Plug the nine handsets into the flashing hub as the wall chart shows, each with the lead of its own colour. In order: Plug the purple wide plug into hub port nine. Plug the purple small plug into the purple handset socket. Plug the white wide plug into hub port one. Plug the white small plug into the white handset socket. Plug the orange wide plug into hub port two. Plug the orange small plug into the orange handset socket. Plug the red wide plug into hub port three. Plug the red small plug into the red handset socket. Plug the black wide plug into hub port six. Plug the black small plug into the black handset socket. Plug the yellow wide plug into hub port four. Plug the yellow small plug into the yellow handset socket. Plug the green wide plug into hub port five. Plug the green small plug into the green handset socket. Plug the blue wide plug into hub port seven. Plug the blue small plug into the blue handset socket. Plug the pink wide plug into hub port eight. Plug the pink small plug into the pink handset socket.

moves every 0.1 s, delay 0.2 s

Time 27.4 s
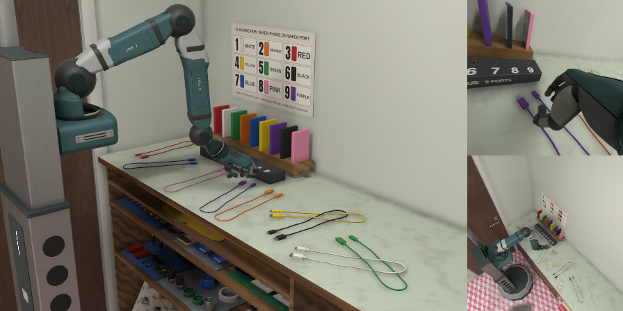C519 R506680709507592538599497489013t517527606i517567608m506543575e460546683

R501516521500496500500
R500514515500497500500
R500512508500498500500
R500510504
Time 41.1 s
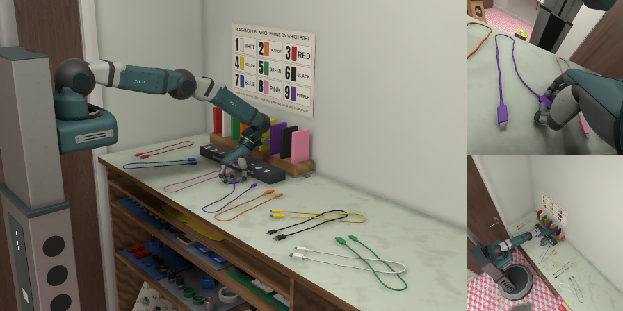C519 R498690721504597476404497473006t518531605i518560608m506543574e458597703

R498501499509489504500i500496499m500500497
R499501500507491503500m500500497
R499502500504495502500m500500497
hold
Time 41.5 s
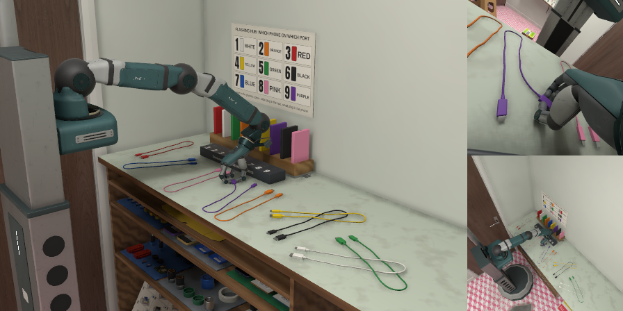C519 R498690721502599486408496461004t519533605i518560608m506544570e459592703

Rm500500497
hold
R499501500
R499499500
R499497501
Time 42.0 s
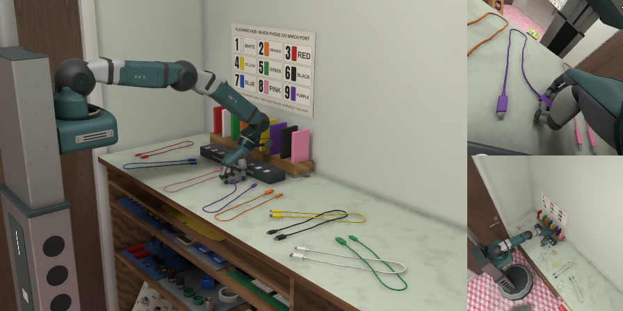C519 R498690721501599490410497457004t519533606i518560608m507544566e459591703

R500495501m500501499
R500495500t499500499i500498499m500501500
Rm500500502
hold
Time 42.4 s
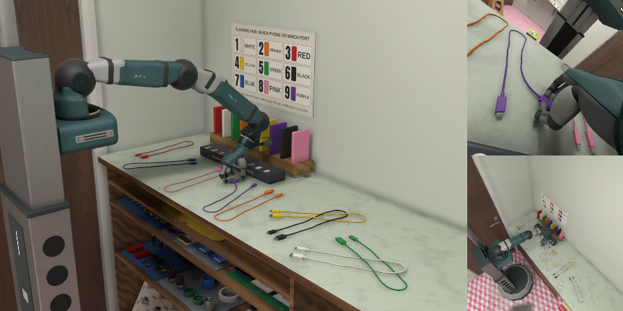C519 R498689722501599490410496457004t518533606i518560608m507544565e459589703

Rt500501500
hold
R500492499t501502499i501497498
R500477496500501500500t501503498i501496498m500501499
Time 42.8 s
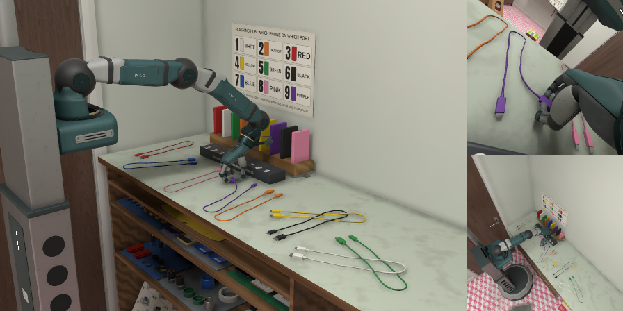C519 R498688722501599490410496457005t517532606i518560608m506544567e459588703

R500467494499504497500t501504498i501495498m500501498
R500467493497509493500m500500497
R500473493496512490500m500500497
R500480493496514489500t500504498i501494498
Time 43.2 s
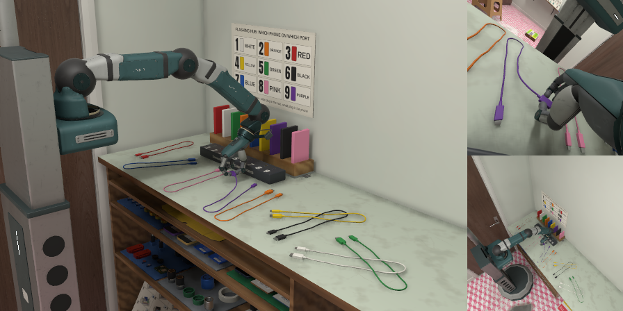C519 R498679720504599489408499461004t518533606i518560608m506545566e459573702

R500485493496514489500t500505497i501493497
R500488494496515490500t500506497
R501489495496515490500
R501490495497515490500t500504498i501494497m500501499
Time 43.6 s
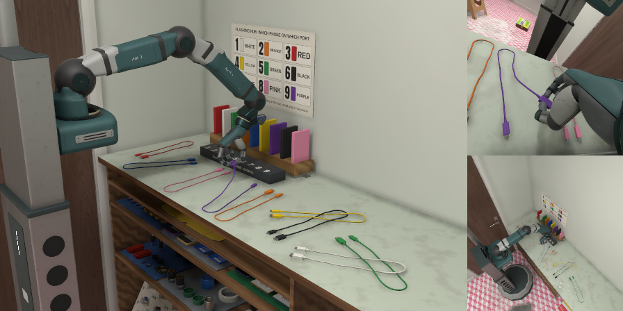C519 R498671717516597482403511477004t518533606i518560608m506545563e458562700

R500491495497515490500i501495498
R500491495498515490500
R501490495498515490500
R501490495498516491500
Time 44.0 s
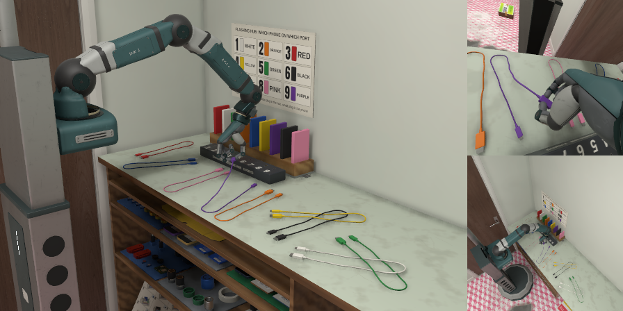C519 R499667715525593472403526498005t518533606i518560608m506545562e456554698

R501491495499516491500
R501491495499516491500
R500490494500516491500
R501490494500516491500m500500501
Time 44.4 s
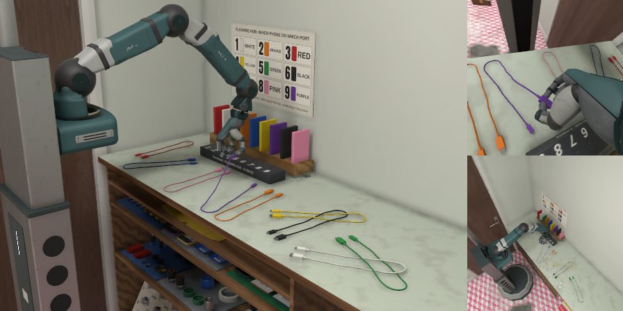C519 R500662712531587462412541522005t518533606i518560608m506545562e453544695

R501490495500517492500t501504498
R501491495500517492500
R500491495501517492500i501494497
R500490495501516493500i501495497
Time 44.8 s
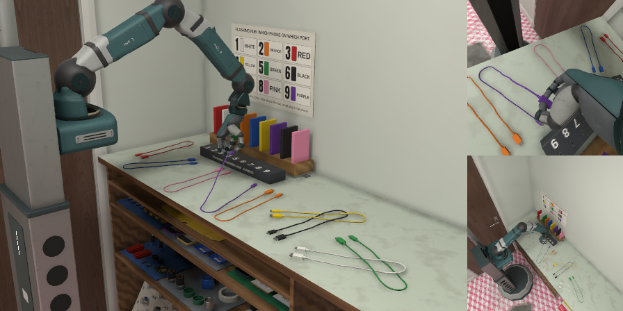C519 R500657709532583454426552543005t518533606i518560608m506545563e451538692

R501490494501517493500t500505498i501494497
R501491494502517493500t500506497i501493497
R501491495502517493500t500505497i501494497m500500499
R500491495502517493500t501506497i501493497
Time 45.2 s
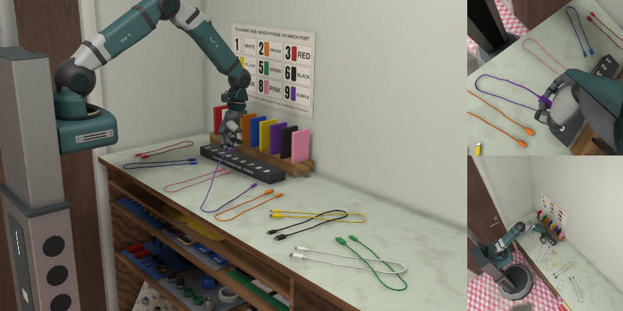C519 R500653707528580448446558560005t518533606i518560608m506546563e448532689

R500491495503517493500t501507497i502492496
R501490495503517494500t501506497i501493496
R501490495503517494500t500505497i501494497
R501491494504517494500t500504498i500495498
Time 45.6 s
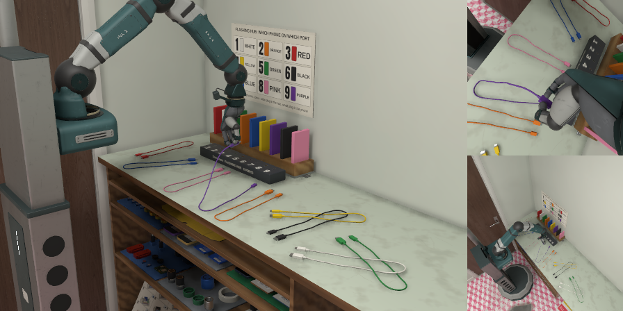C519 R500650705524580445466560572005t518533606i518560608m506546562e445528686

R500491494504517494500i501495498
R500491495504517494500
R500490495505517494500
R501491495505517495500
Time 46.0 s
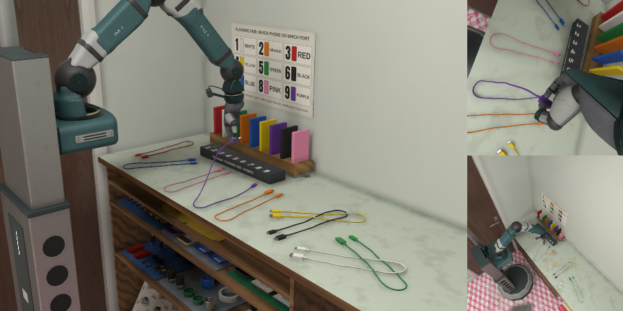C519 R500646702516581444491558581005t518533606i518560608m506545562e442523683

R501491494505516495500
R501491494505516495500m500500501
R500490494506517495500
R500489495506517495500
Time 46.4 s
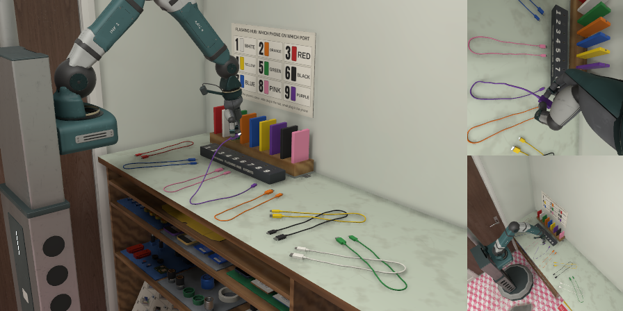C519 R500642700509584446517552584005t518533606i518560608m506545562e438518679

R500488494506517495500
R500487493507516495500
R500484493507516495500
R500480492507516496500
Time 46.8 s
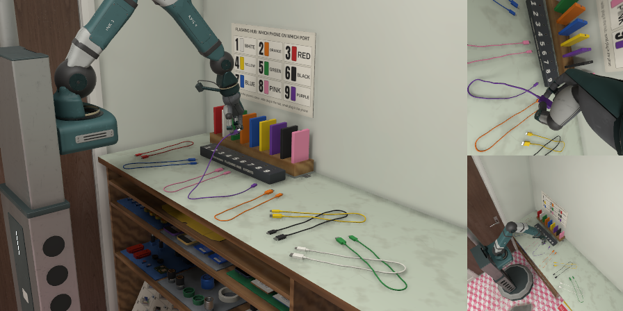C519 R500638698502588453542542581005t518533606i518560608m506546563e434514675

R500474491507516496500
R500467490507516496500
R500459488507516496500
R500452487507515496500
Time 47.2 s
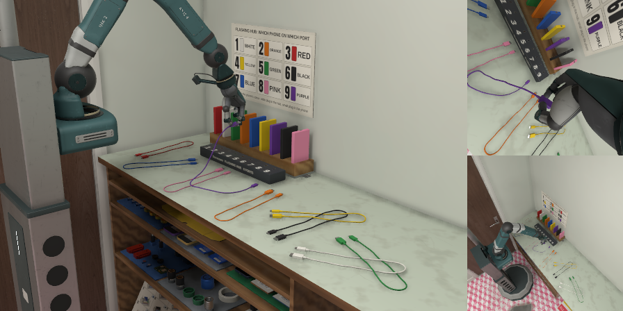C519 R500627695498593464565529570005t518533606i518560608m506546563e424507669

R501447487506514497500
R501446486506513497500t501505497i501494497
R501446485506513497500t501506497i501493496
R500445485506513497500t501507497
